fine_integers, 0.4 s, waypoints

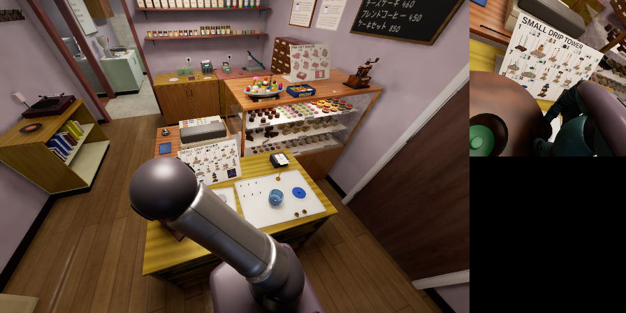R 542 243 323, -1 0 -100, 89 -45 -1, 13, tips 16 27 124, 15 65 125, 7 45 62, -10 43 56, -22 42 51. Base. Camera 19 131 979, 68 -22 -70, -30 -95 0
54242,24253,32333,-26718,-16372,95,1253,1560,2737,12418,1499,6487,12507,688,4493,6231,-1016,4310,5585,-2191,4165,5081,0,0,0

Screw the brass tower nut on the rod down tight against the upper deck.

54302,24297,32356,-31367,-760,7,0,1694,3949,12183,1680,5489,12280,689,4432,6271,-1022,4369,5557,-2119,4098,5131,8,-14,-2
